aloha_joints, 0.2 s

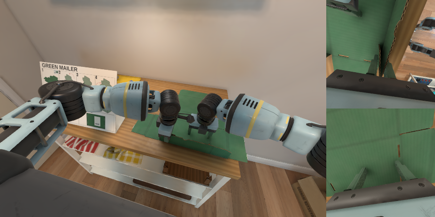R joints 99 15 -96 78 76 -76 64, 546 -53 16, 10 0 -99, 1 -100 0, 80. L joints 100 25 -95 96 81 -82 -19, 473 87 39, -1 1 -100, -100 3 1, 16. Torso joints 462. Base. Head 15 44. Camera 156 21 533, 69 19 -69, 26 -97 0
[1.746, 0.433, -1.661, 1.674, 1.406, -1.440, -0.340, 0.15, 1.724, 0.268, -1.682, 1.359, 1.332, -1.328, 1.124, 0.73, 0.462, 0.000, 0.000, 0.000, 0.262, 0.769]

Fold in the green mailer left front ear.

[1.773, 0.435, -1.641, 1.685, 1.431, -1.469, -0.338, 0.14, 1.709, 0.275, -1.684, 1.358, 1.329, -1.308, 1.121, 0.73, 0.461, 0.000, 0.000, 0.000, 0.262, 0.769]
